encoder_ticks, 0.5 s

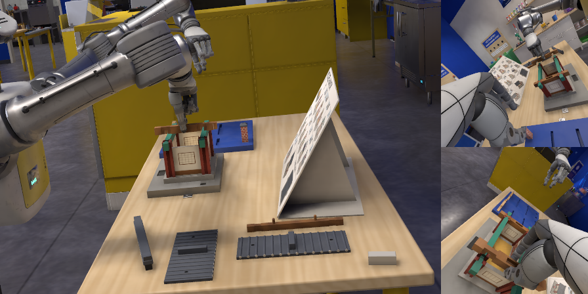R joints 109 30 -81 113 91 -43 27, 471 206 153, 1 0 -100, 11 99 0, 3, tips 16 36 134, 17 62 136, 7 49 68, -11 47 60. L joints 63 93 -39 55 142 -104 -71, 527 621 239, 10 -26 -96, -33 90 -28, 22, tips 14 -24 134, 17 -78 135, 7 -47 80, -11 -43 71. Torso joints 527. Base. Camera 558 -1387 536, 0 96 -27, 99 -3 -11
3283,2393,1124,3332,3084,1557,2356,3,16,36,134,17,62,136,7,49,68,-11,47,60,2770,3103,1608,2670,3659,862,1236,22,14,-24,134,17,-78,135,7,-47,80,-11,-43,71,527,0,0,2048

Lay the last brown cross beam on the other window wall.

3269,2384,1113,3340,3053,1570,2369,0,20,67,120,23,32,121,7,48,68,-11,47,60,2770,3103,1608,2670,3660,862,1236,22,14,-24,134,16,-77,135,6,-47,80,-11,-43,70,527,0,0,2048
